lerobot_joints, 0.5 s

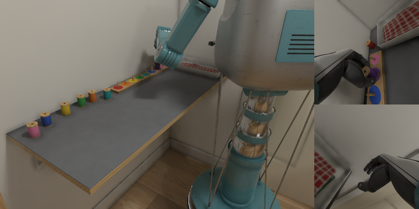R joints 31 -5 -67 88 -36 -115 84, 423 -29 99, 20 -28 -94, 77 -55 33, 40, tips 15 19 124, 21 74 125, 4 74 125. L joints 7 26 1 100 18 -62 -1, 478 378 48, 4 16 -99, -100 7 -3, 40, tips 14 -19 124, 21 -73 126, 4 -74 125. Torso joints 360. Base. Camera -798 502 461, 88 -9 -47, -8 -100 3
{"right_j1.pos": 30.7, "right_j2.pos": -5.3, "right_j3.pos": -66.9, "right_j4.pos": 87.9, "right_j5.pos": -36.4, "right_j6.pos": -115.0, "right_j7.pos": 84.4, "right_grip.pos": 42, "right_thumb_x.pos": 14.9, "right_thumb_y.pos": 19.3, "right_thumb_z.pos": 124.2, "right_index_x.pos": 20.8, "right_index_y.pos": 74.3, "right_index_z.pos": 125.3, "right_middle_x.pos": 4.3, "right_middle_y.pos": 74.1, "right_middle_z.pos": 125.0, "left_j1.pos": 6.7, "left_j2.pos": 26.5, "left_j3.pos": 0.6, "left_j4.pos": 100.2, "left_j5.pos": 18.1, "left_j6.pos": -62.0, "left_j7.pos": -1.3, "left_grip.pos": 41, "left_thumb_x.pos": 14.3, "left_thumb_y.pos": -19.1, "left_thumb_z.pos": 124.1, "left_index_x.pos": 21.3, "left_index_y.pos": -73.5, "left_index_z.pos": 125.6, "left_middle_x.pos": 3.6, "left_middle_y.pos": -73.8, "left_middle_z.pos": 125.2, "t1.pos": 359.9, "forward.pos": 0.0, "left.pos": 0.0, "turn_left.pos": 0.0}

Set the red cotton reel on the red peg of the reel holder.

{"right_j1.pos": 30.7, "right_j2.pos": -5.3, "right_j3.pos": -66.9, "right_j4.pos": 87.9, "right_j5.pos": -36.4, "right_j6.pos": -115.0, "right_j7.pos": 84.4, "right_grip.pos": 41, "right_thumb_x.pos": 14.8, "right_thumb_y.pos": 19.4, "right_thumb_z.pos": 124.2, "right_index_x.pos": 20.8, "right_index_y.pos": 74.8, "right_index_z.pos": 125.1, "right_middle_x.pos": 4.4, "right_middle_y.pos": 74.2, "right_middle_z.pos": 125.0, "left_j1.pos": 7.4, "left_j2.pos": 27.2, "left_j3.pos": 0.9, "left_j4.pos": 102.7, "left_j5.pos": 18.7, "left_j6.pos": -65.2, "left_j7.pos": -0.7, "left_grip.pos": 42, "left_thumb_x.pos": 15.4, "left_thumb_y.pos": -19.2, "left_thumb_z.pos": 124.1, "left_index_x.pos": 21.3, "left_index_y.pos": -74.2, "left_index_z.pos": 125.5, "left_middle_x.pos": 3.7, "left_middle_y.pos": -74.7, "left_middle_z.pos": 125.2, "t1.pos": 360.0, "forward.pos": 0.0, "left.pos": 0.0, "turn_left.pos": 0.0}
